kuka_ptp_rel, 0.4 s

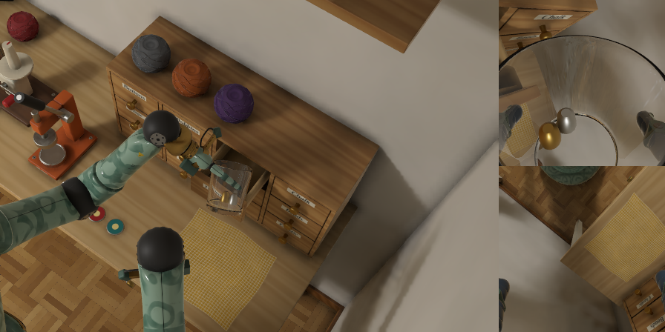R joints 95 5 -65 89 92 -115 -5, 353 59 421, 0 0 -100, 0 100 0, 83, tips 0 -50 96, 0 49 97. L joints 42 29 9 97 -125 92 -53, 502 263 372, 69 -42 -59, 17 -69 70, 68, tips 0 39 97, 0 -41 97. Torso joints 457. Camera 355 -226 1361, 17 45 -87, 98 -19 9

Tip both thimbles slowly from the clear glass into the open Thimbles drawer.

L: PTP_REL {A1 1.87, A2 -2.10, A3 5.03, A4 -9.31, A5 5.35, A6 2.22, A7 1.46}
L: GRIP(53.9)
